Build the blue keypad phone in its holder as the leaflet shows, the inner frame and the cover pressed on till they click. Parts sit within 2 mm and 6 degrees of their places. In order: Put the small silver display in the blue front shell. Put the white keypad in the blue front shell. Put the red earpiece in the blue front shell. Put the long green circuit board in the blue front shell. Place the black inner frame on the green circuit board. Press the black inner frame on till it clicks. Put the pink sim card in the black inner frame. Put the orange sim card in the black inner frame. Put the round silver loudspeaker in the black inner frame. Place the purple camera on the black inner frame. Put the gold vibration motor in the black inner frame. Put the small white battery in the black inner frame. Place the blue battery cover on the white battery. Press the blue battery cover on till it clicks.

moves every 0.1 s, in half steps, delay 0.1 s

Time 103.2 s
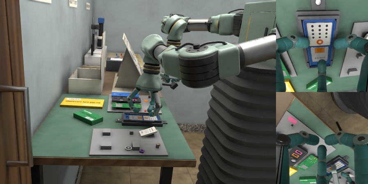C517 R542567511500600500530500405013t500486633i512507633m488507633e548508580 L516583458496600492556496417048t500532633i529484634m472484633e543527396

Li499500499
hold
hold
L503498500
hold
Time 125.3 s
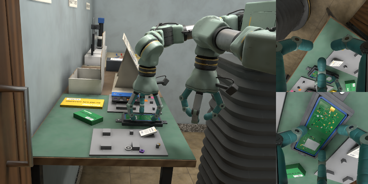C517 R512584455499600503508504400065t500461647i537521647m466520647e530518521 L549568411500600500460500408036t500526633i522487633m478487633e572510345

R501470501496500499500i499499500
R502474504493500499500i498499500
R502484504494500498500
R502490504i498499500
hold
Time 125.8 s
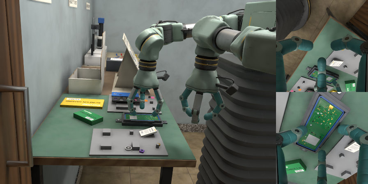C517 R512580455499600500508500400064t500461647i536521647m466520647e530517523 L549568411500600500460500408036t500526633i522487633m478487633e572510345

hold
R498496514t500496500i503502500m496502500
R492496530t500492500i506503500m493504500
R480494562t500493500
R468492590500502500500
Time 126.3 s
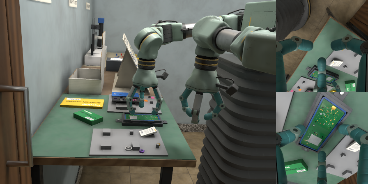C517 R511579458500600500508500400075t500454647i539523647m461523647e530516526 L549568410500600500460500408036t500526633i522487633m478487633e572510345

R461490613
R458490623
R458490629
R458490629
R458490626
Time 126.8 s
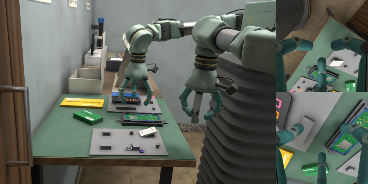C517 R502578482500600500507500400078t500453647i541523647m459524647e532514546 L549568411500600500460500408036t500526633i522487633m478487633e572510344

R460490617
R467490597
R476492572
R487494542
hold
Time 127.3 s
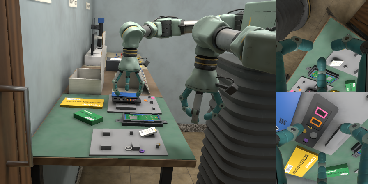C517 R496577500500600500507500400078t500453647i541523647m459524647e536511558 L549568411500600500460500408036t500526633i522487633m478487633e572510344

hold
hold
R504506501
R504514501
R504524501
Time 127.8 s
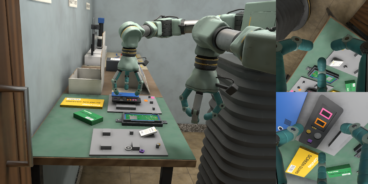C517 R496578500500600500507500400078t500453647i541523647m459524647e536512558 L549568411500600500460500408036t500526633i522487633m478487633e572510344

R503528503
R503530503499502501500
R503528503
R501522501
R501514501
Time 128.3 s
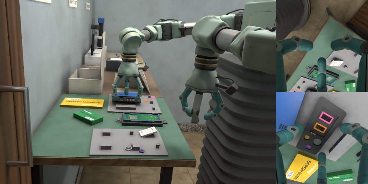C517 R496584501500600500506500400078t500453647i541523647m459524647e536516558 L549568411500600500460500408036t500526633i522487633m478487633e572510344

hold
hold
hold
Rt500504500i496498500m504498500
Rt500507500i494497500m506497500
Rt500504500i495497499
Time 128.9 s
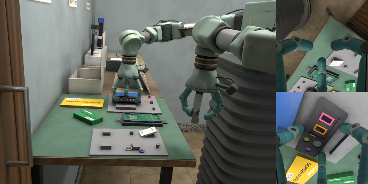C517 R496585501499600500506500400072t500456647i538522647m462522647e537516558 L549568411500600500460500408036t500526633i522487633m478487633e572510344

Rt500502500m502499500
Ri495497500m504497500
Rm504497500
Ri499500500
Rt500504499i497498499m503498499
Rt500505499i495497498m504497498
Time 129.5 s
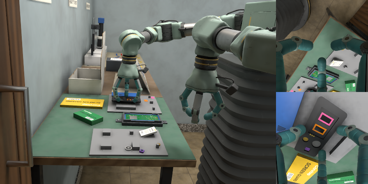C517 R496585501500600500506500400064t500458647i534520647m467520647e537516558 L549568411500600500460500408036t500526633i522487633m478487633e572510344

hold
Rt500505500i495497499m504497499
hold
hold
Ri498497500m502498500
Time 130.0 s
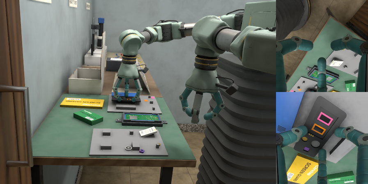C517 R496585501499600500506500400056t500461647i529518645m471518645e536516558 L549568411500600500460500408036t500526633i522487633m478487633e572510344

hold
hold
R503494500
R503486500
R503474500
R503462500
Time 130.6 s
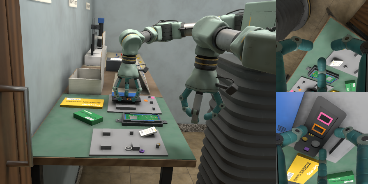C517 R496583501500600500506500400055t500461647i528518646m471518646e536515558 L549568411500600500460500408036t500526633i522487633m478487633e572510344

R506456490
R510456474
R518462449
R525470423
R531480405
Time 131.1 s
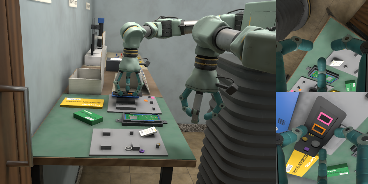C517 R498576494499600500506500400055t500461647i528518646m471518646e534512555 L549568411500600500460500408036t500526633i522487633m478487633e572510344

R535488395
R535494392
R536498393
R535498395
R534498402
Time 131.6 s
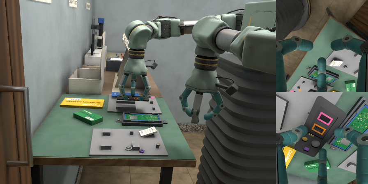C517 R504575473500600500506500400055t500461647i528518646m471518646e530512539 L549568411500600500460500408036t500526633i522487633m478487633e572510344

R526498419
R522498442
R512498468
hold
R504496498
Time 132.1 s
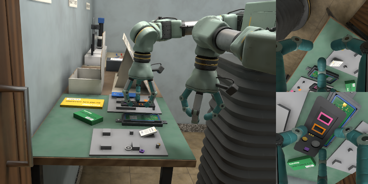C517 R508575461499600500506500400055t500461647i528518646m471518646e529513528 L549568410500600500460500408036t500526633i522487633m478487633e572510345

hold
hold
hold
R505504497
R509510490503498500500
R517518478
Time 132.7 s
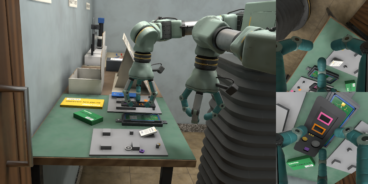C517 R508576460500600500506500400055t500461647i528518646m471518646e529513528 L549568411500600500460500408036t500526633i522487633m478487633e572510344

R522522472504498501500
R525524469504500501500
R521526473504500501500
R514524481
R508520491
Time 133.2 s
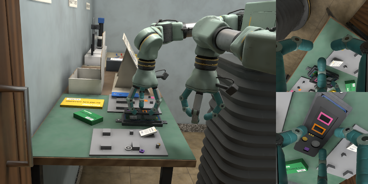C517 R512581454499600503507503400055t500461647i528518646m471518646e530516521 L549568410500600500460500408036t500526633i522487633m478487633e572510344

R505514497
R504508501
R503504503
R503502503
R501502501
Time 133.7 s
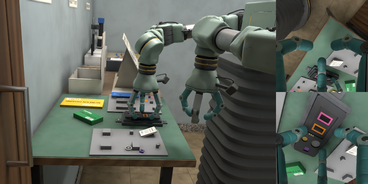C517 R512583454499600503507503400055t500461647i528518646m471518646e530518520 L549568411500600500460500408036t500526633i522487633m478487633e572510345

R501504501
hold
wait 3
Rt500502499i502500500m498500500
Rt500497500i508503501m493503501
Rt500494500i511505501m489505501
